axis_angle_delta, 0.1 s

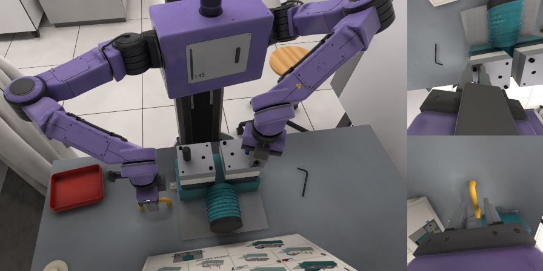R 427 -291 60, 0 0 -100, -99 17 0, 39. L 451 0 168, 0 0 -100, -52 -86 0, 19. Base. Camera 770 -243 807, -56 17 -81, 30 95 -1

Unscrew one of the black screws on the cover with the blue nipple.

right position: 0.0 0.0 0.0
left position: 0.0 0.0 0.0; rotation: 0.00 0.00 -1.00 40.0
base: 0.0 0.0 0.0
